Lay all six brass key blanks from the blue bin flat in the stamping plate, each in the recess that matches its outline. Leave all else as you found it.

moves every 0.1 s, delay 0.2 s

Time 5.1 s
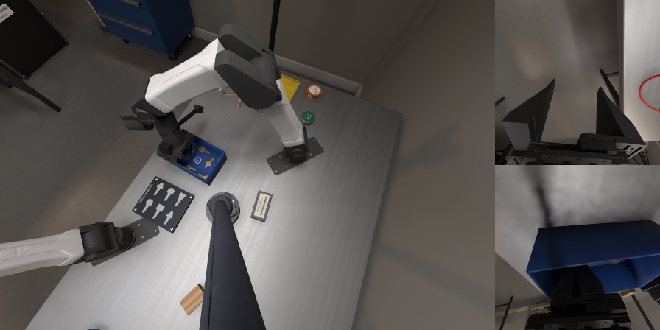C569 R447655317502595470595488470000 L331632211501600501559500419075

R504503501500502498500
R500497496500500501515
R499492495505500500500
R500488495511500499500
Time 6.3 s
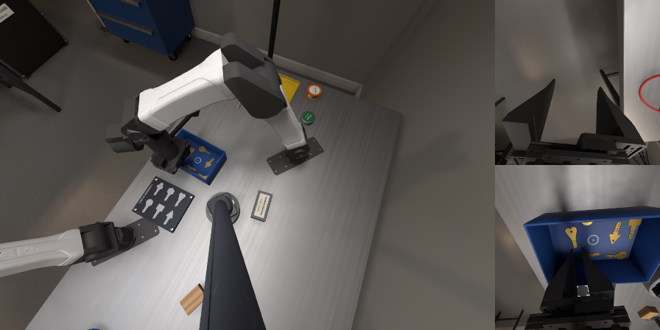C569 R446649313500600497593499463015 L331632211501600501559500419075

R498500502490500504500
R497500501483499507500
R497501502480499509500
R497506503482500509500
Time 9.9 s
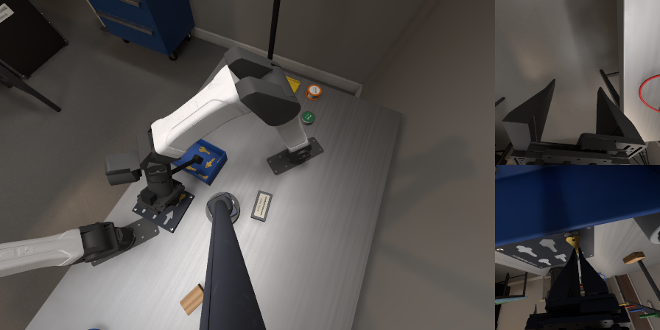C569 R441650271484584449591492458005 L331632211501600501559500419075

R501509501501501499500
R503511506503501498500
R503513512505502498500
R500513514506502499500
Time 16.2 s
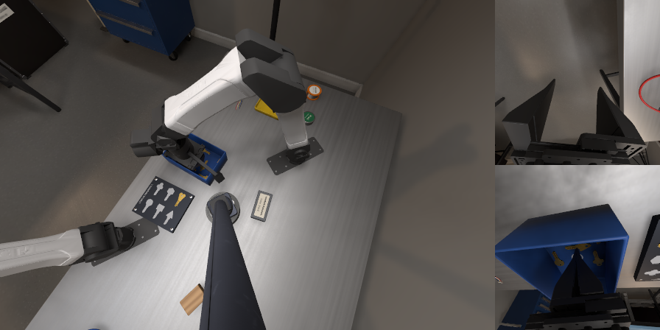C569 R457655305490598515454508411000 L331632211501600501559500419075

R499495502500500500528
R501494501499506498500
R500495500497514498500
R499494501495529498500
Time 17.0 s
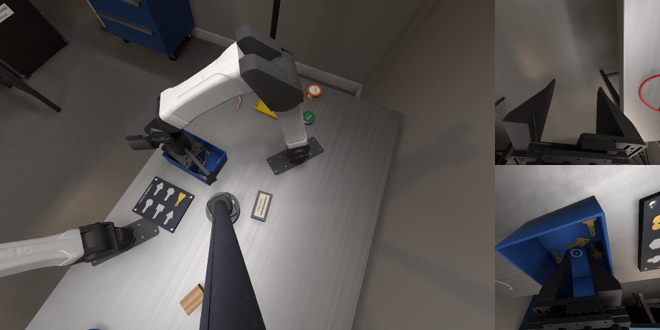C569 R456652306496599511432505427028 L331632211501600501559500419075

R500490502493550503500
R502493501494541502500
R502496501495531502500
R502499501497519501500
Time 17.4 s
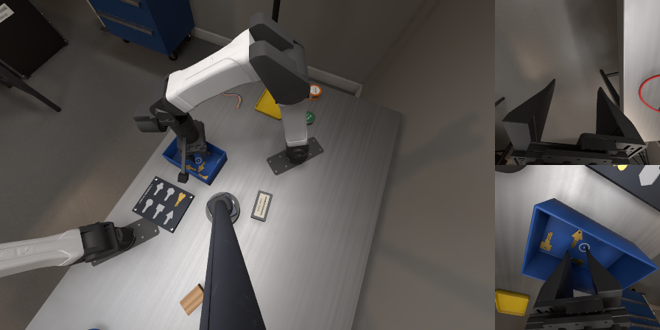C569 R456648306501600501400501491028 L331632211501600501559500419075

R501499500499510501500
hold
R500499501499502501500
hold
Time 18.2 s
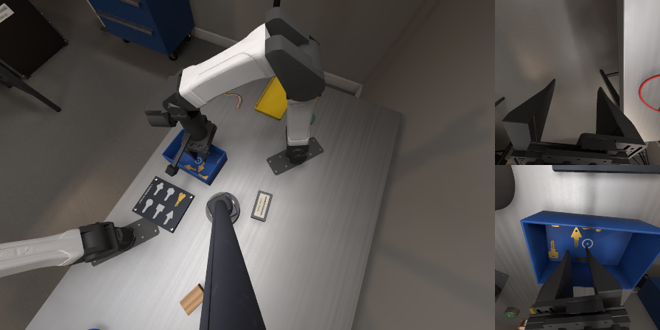C569 R457648307499600497403500522028 L331632211501600501559500419075

R496516492518492504500
R497517493516493503500
R497515495511495503500
R500511498
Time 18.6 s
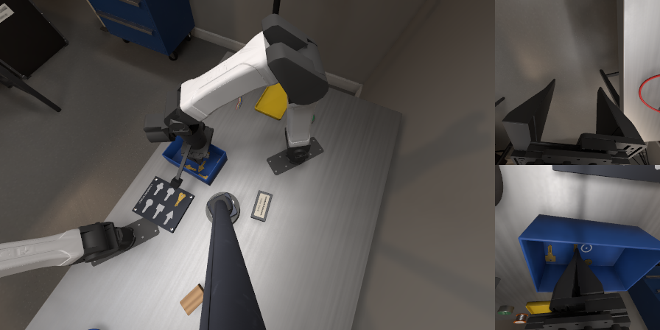C569 R457651304495599515401493514000 L331632211501600501559500419075

R501508501502499500500
R498506508502498499500
R495506514503495499500
R490506520502492499500
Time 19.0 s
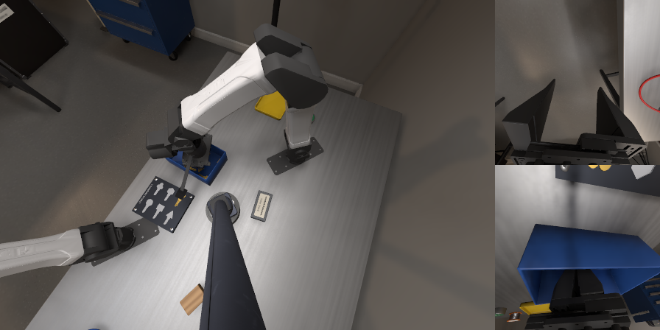C569 R456655303492597524401489509000 L331632211501600501559500419075

R485506521501490499500
R481506518501489500500
R478506514501488501500
R477506510501488501500
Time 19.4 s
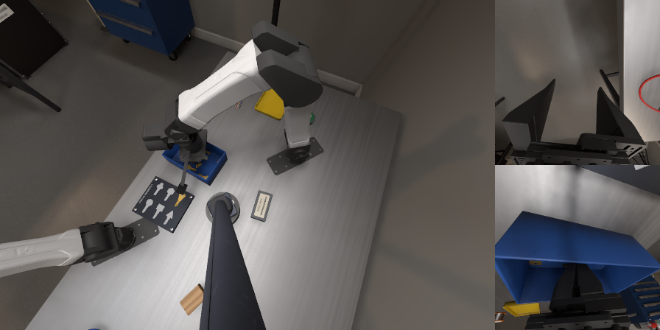C569 R452655308489597523401489498000 L331632211501600501559500419075

R477506507500489501500
R482506504500493501500
R489506502500496501500
R496501500501498500500
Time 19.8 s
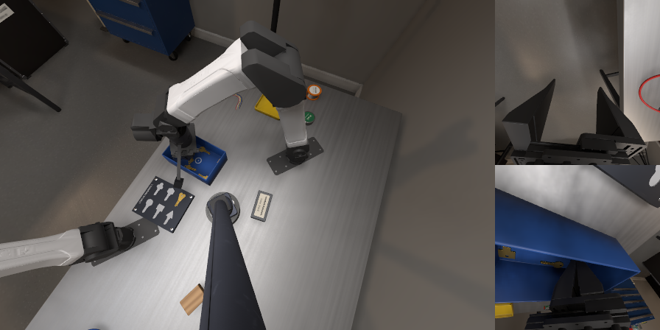C569 R445655311485597520402488481000 L331632211501600501559500419075

R500495499500500499528
R501491501497506497500
R501488503494512496500
R502483502490522495500
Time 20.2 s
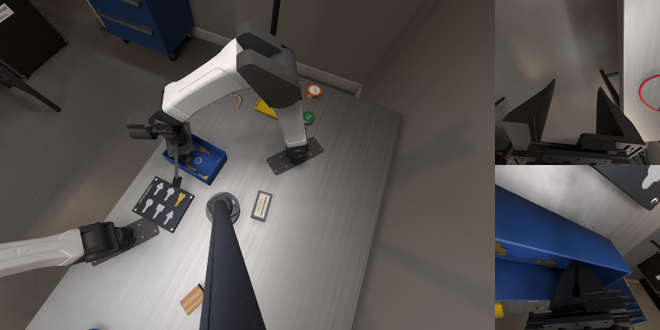C569 R443654311484597519403489477007 L331632211501600501559500419075

R504480502486530494500
R505480501485530495500
R504484501486524496500
R504490500491516498500
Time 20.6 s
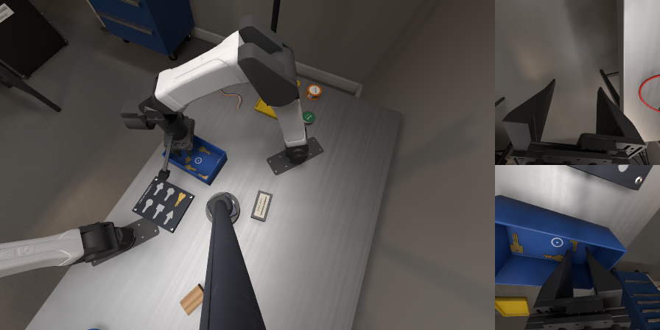C569 R444648311495599510400494505028 L331632211501600501559500419075

R502494500495509500500
R500496500498504501500
R500498500499502500500
hold
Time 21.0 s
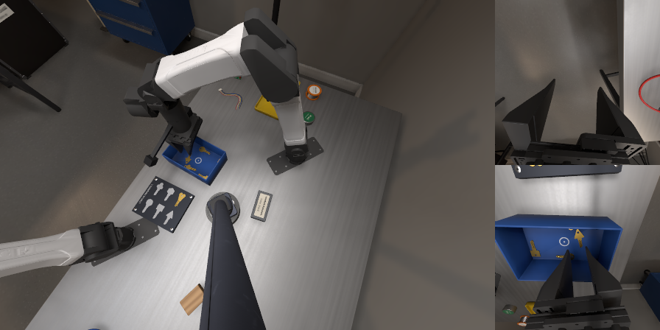C569 R446644312500600497404500529028 L331632211501600501559500419075

R500498501
R499499501
R499505499503499500500
R498513498508498498500
R497521498512498497500
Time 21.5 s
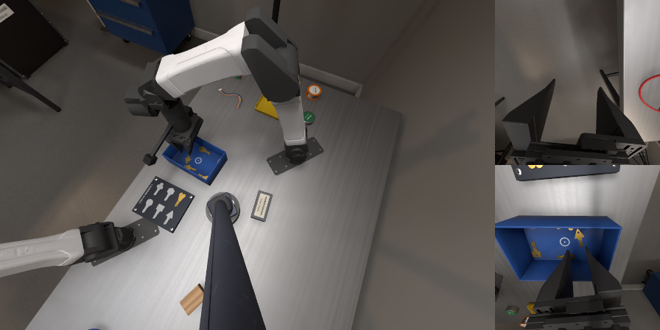C569 R446644312500600497405501530028 L331632211501600501559500419075

R497527497513498496500
R498525498511498497500
R499521499508499498500
R500514500
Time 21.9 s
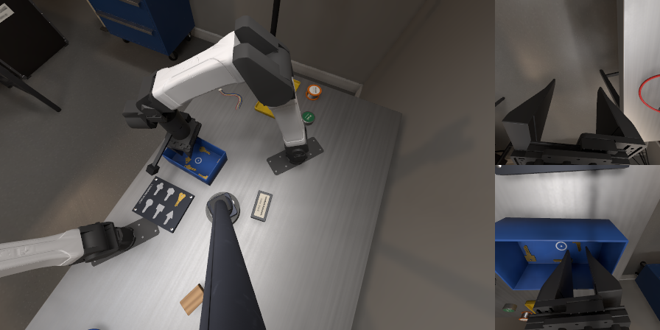C569 R445651311502599510404499528028 L331632211501600501559500419075

R500509500
hold
R500506500501500499472
hold
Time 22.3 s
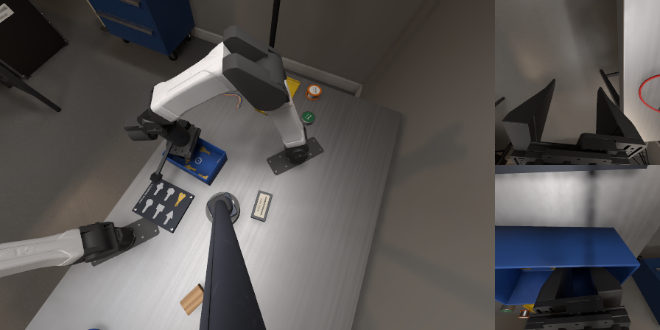C569 R444655311504598517404499527028 L331632211501600501559500419075

hold
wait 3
R500493500
R501480500
R501466500500498500500
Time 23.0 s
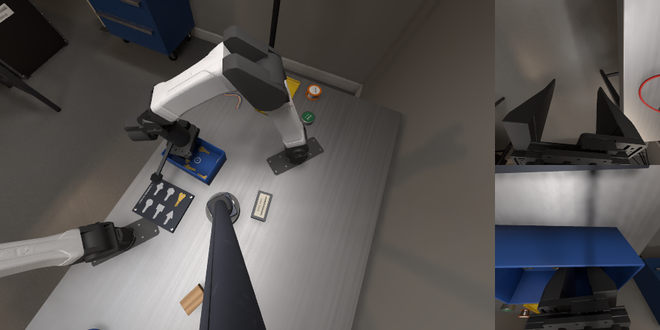C569 R445655311504598517404499526019 L331632211501600501559500419075

R499457499500495502500
R498455493501485503500
R497460488501474502500
R496474480501461501500
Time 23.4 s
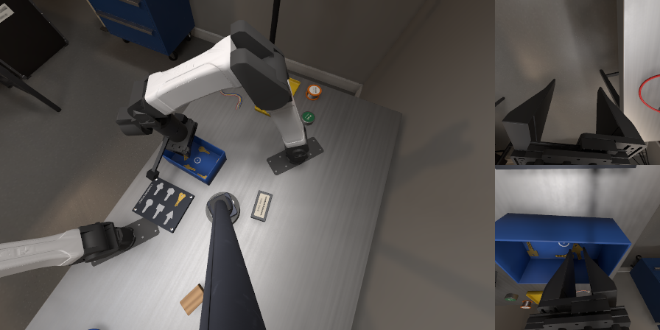C569 R446645310505598517403501524019 L331632211501600501559500419075

R494486475501453502500
R495497472502449501500
R495500472501448501500
R495500471501447502500
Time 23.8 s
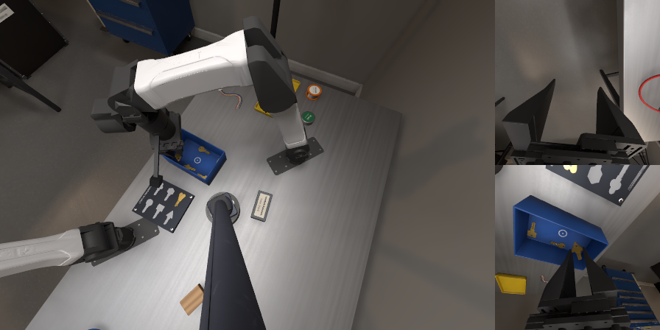C569 R444634303493598517403497476019 L331632211501600501559500419075

R495499472501448503500
R495499472501448503500
R494500471500448503500
R494501471500448503500
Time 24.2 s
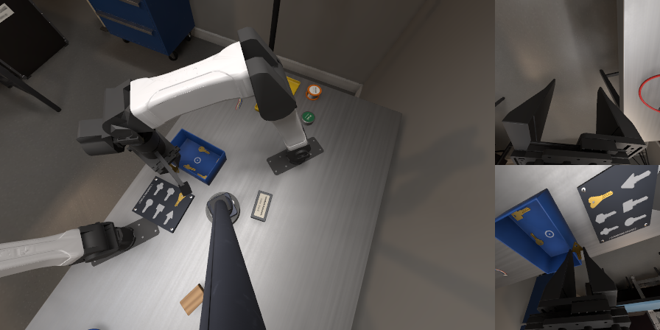C569 R443634292481598510443497418019 L331632211501600501559500419075

R495501471500448503500
R496501472500448502500
R497504473500449502500
R496514473499450502500
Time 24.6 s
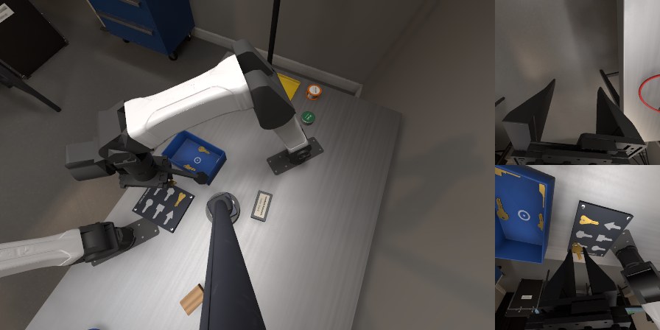C569 R441634282476597494510497401019 L331632211501600501559500419075

R496524474499452502500
R495532477499459502500
R497534481499467502500
R499531487499478501500
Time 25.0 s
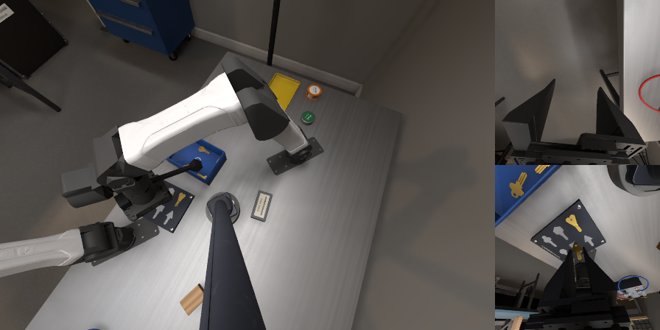C569 R440638272483596479571497429019 L331632211501600501559500419075

R500525492500487500500
R500518495500494500500
R501511497
R501506499
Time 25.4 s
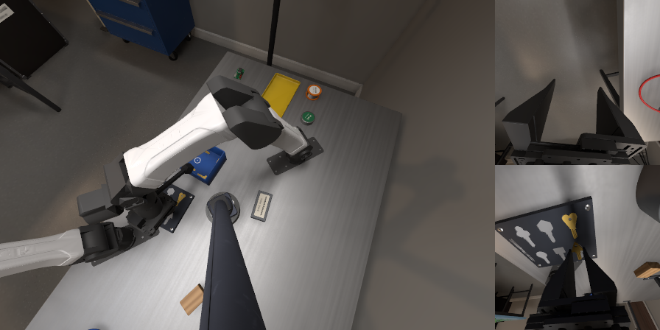C569 R438649266488596473590499457019 L331632211501600501559500419075

hold
hold
R501506498500500499500
R500508499500502499500
R500508499
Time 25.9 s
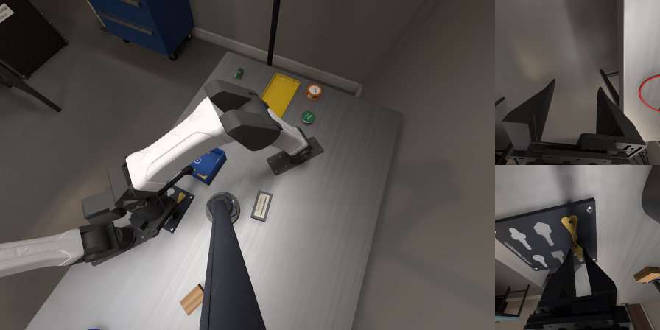C569 R438651266488596473591499458019 L331632211501600501559500419075

R501507497500500500510
R501507498500500500508
R501507500
hold
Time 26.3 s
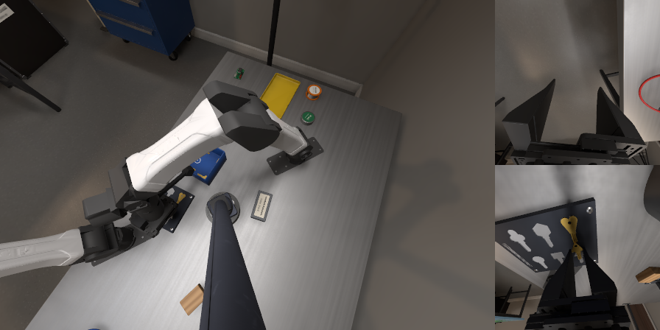C569 R438652266488596473590499457026 L331632211501600501559500419075

R501506500
R502502500
R503498500
R502494501
R501491500
R500491497
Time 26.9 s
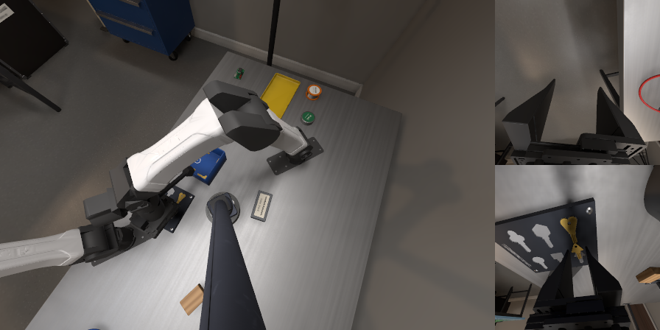C569 R438652266488596473590499456027 L331632211501600501559500419075

R499493499
R499494499
hold
hold
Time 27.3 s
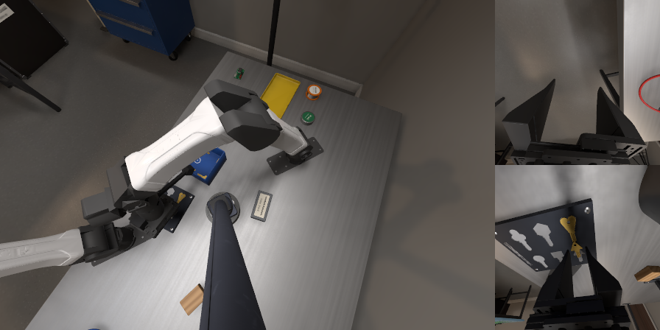C569 R439651266489596474590499456027 L331632211501600501559500419075

hold
R501489505501505499472
R503482512502513496500
R507473519503526492500
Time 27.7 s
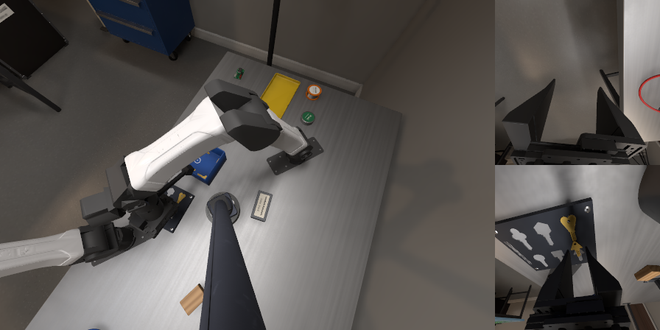C569 R439650267489596474590499456027 L331632211501600501559500419075

R511467526504538488500
R513465531503545485500
R514470533500549483500
R515482536497551482500
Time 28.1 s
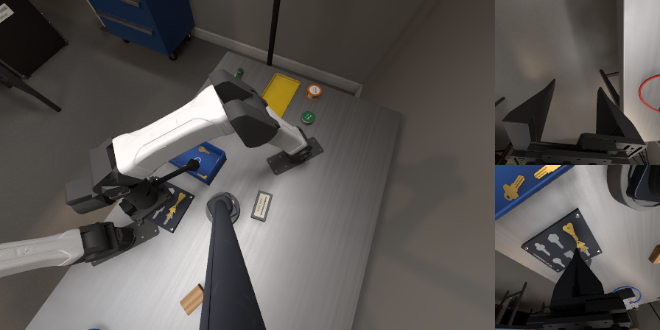C569 R442640274493598482565491425000 L331632211501600501559500419075

R515493537495551483500
R513497533493548486500
R511496529492545489500
R509496523492536493500
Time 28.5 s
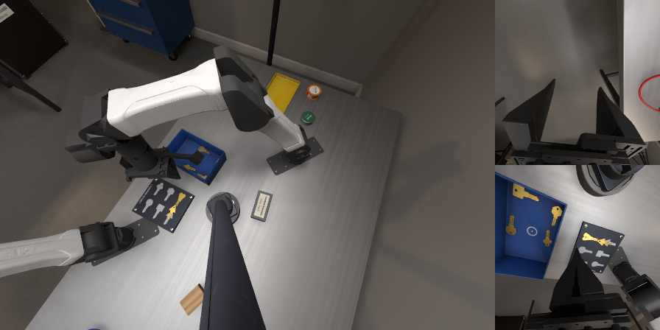C569 R447634289503598479499479402000 L331632211501600501559500419075

R508498518493528495500
R506506512495517497500
R503516506497509498500
R501526503499504499500
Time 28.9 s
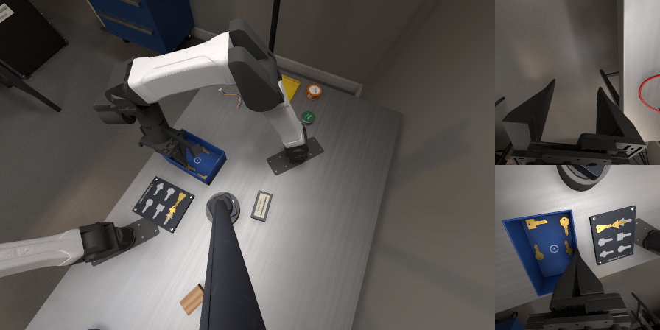C569 R451634297501595469454473416000 L331632211501600501559500419075

R501530502
R500528502
R500524501
R500516500
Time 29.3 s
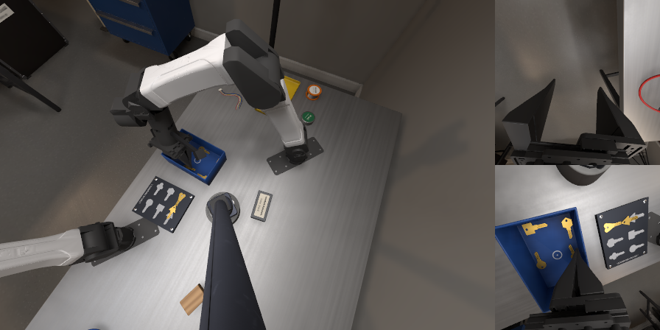C569 R451644299500595467450472418000 L331632211501600501559500419075

R501510501
hold
hold
hold
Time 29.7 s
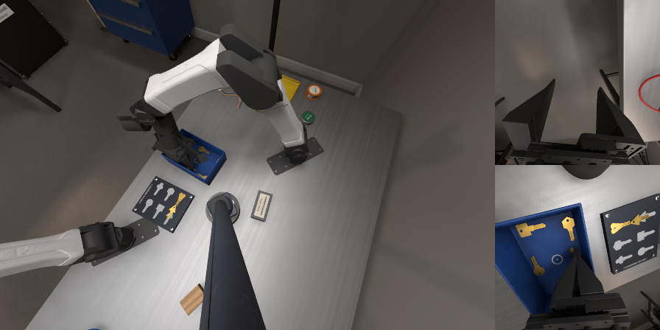C569 R451649299500595467449472418000 L331632211501600501559500419075

R500493500
R501483500
R501473499501500502500
R504468496502500504500
R508471493503500506500
